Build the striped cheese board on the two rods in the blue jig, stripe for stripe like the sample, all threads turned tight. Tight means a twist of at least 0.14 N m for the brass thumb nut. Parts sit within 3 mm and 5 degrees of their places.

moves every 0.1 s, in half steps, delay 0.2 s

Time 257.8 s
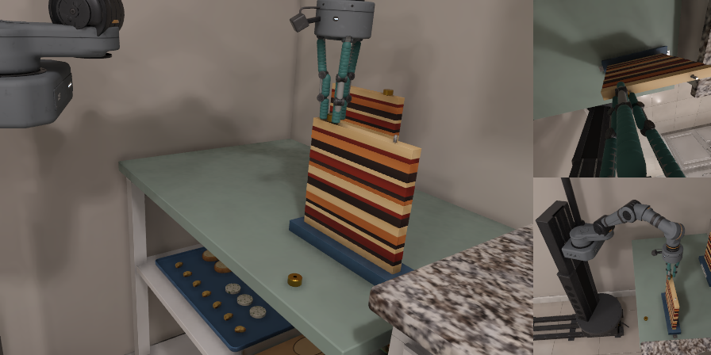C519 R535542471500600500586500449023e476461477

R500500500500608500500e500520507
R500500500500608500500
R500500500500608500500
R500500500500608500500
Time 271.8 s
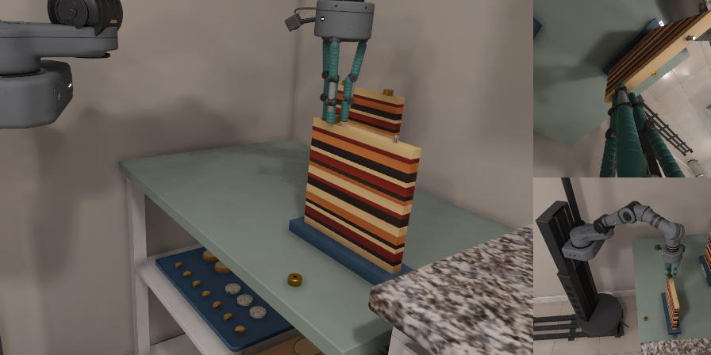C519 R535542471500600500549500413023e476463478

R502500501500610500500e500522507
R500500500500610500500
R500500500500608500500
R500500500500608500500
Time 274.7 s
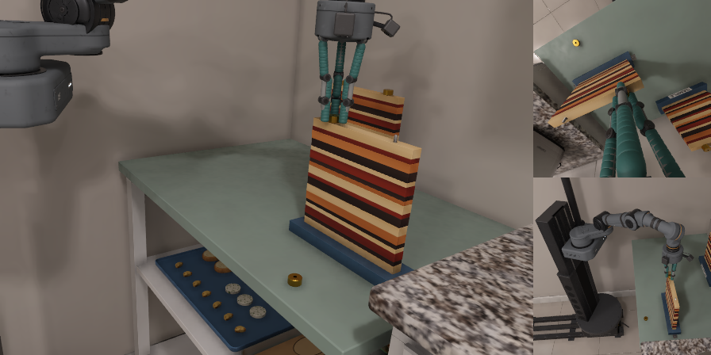C519 R535542471500600500422500562022e477475480

R499500502500534500500
R499500502500528500500
hold
hold
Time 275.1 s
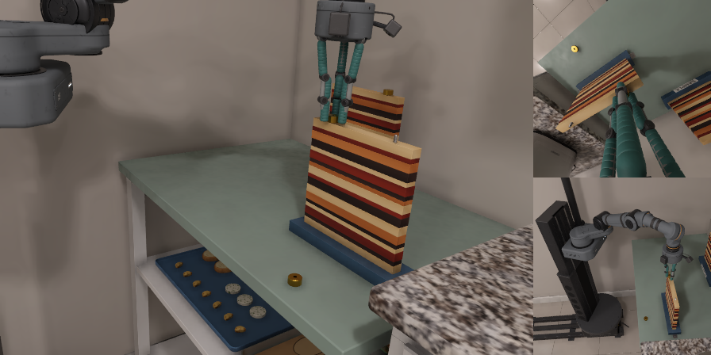C519 R535542471500600500432500573022e477476480

R501500503500514500500e502508501
R501500503500524500500
R499500502500518500500
hold
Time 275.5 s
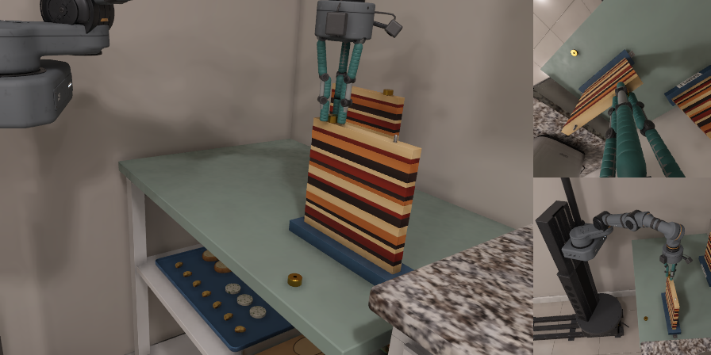C519 R535542471500600500439500579022e477476480

hold
R499500502500502500519
hold
hold
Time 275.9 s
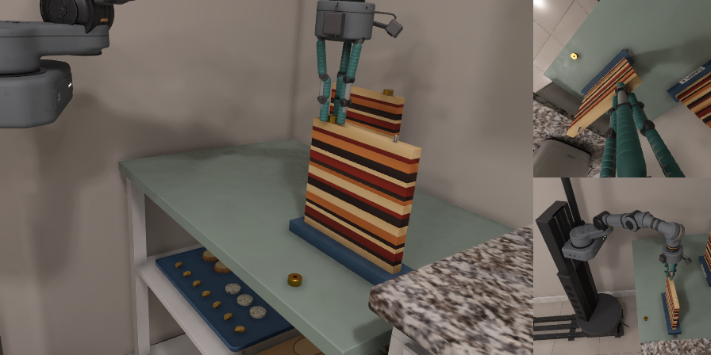C519 R535542471500600500442500582022e477477481

R500500500500500500500
hold
hold
hold
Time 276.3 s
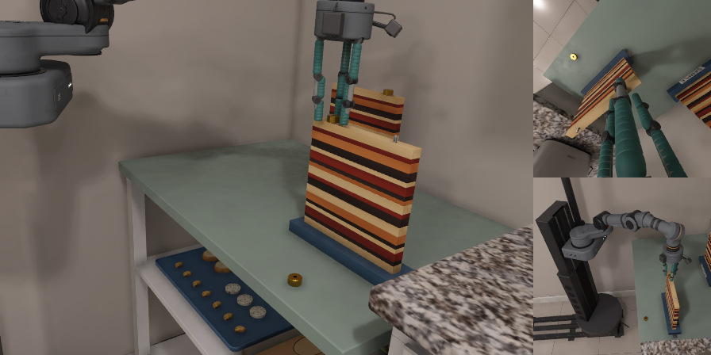C519 R535542472500600500443500582041e477477481

hold
R500474500
R499450497500498500500
R493442481500492500500
R485450463500484500500
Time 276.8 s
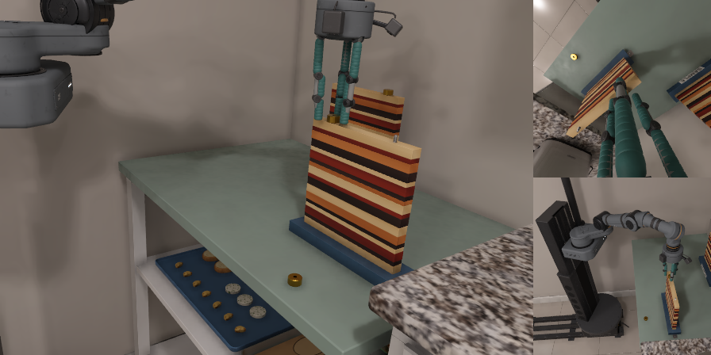C519 R535540471500600500443500582041e477476480

R479480447502474501500
R477512441502466501500
R480538445500462500500
R482552456500462500500e490520482
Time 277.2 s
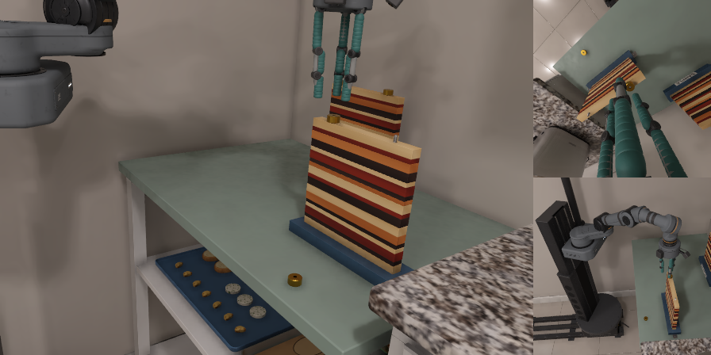C519 R532531464500600500433500574041e475468476

R485558460500464500500
R485560460500464500500
R485560460500462500500
R485560460500462500500
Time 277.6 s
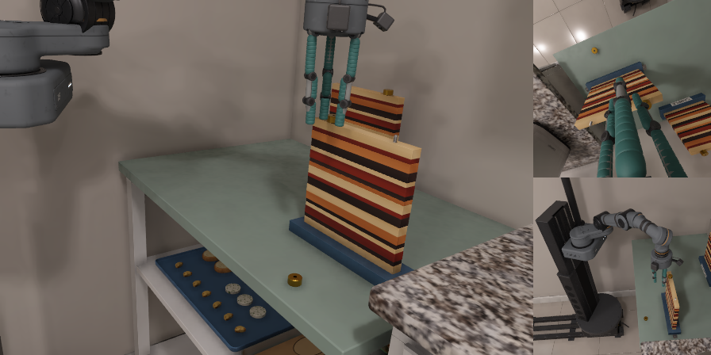C519 R528541453500600501415500552041e472472471

R485560460498464499500
R485560460498464499500
R485560460500464500500
R485560460500464500500
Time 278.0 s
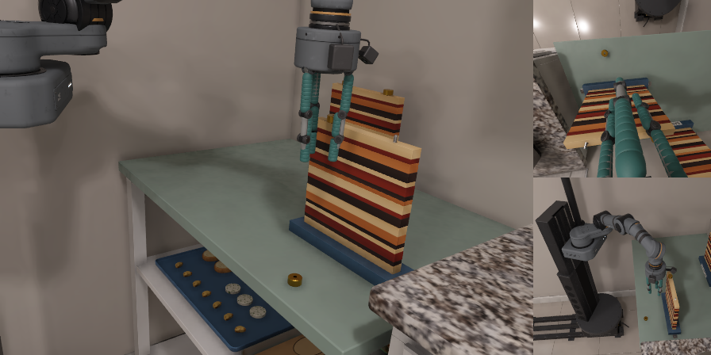C519 R525555444500600501403500526041e471476467

R485560463500464500500e496534479
R486562466500462500500
R490564470498462499500
R491568473498466499500
